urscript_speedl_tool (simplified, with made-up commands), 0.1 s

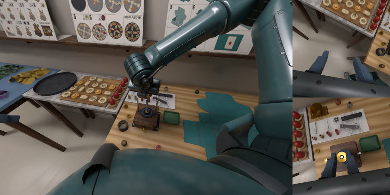R 4 308 327, 11 87 49, 98 0 -22, 23. L -429 250 154, -2 86 50, 100 0 4, 63. Base. Head -20 46. Camera 530, 0 72 70, 100 0 0

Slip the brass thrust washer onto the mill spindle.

right: speedl(in_tool([-0.002, -0.001, 0.002, 0.00, 0.00, 0.00]), a=5)
right: rq_move(255)
left: speedl(in_tool([0.000, 0.000, 0.000, 0.00, 0.00, 0.00]), a=5)
left: rq_move(110)
set_base([0.000, 0.000, 0.00])
set_head([0.00, 0.00])
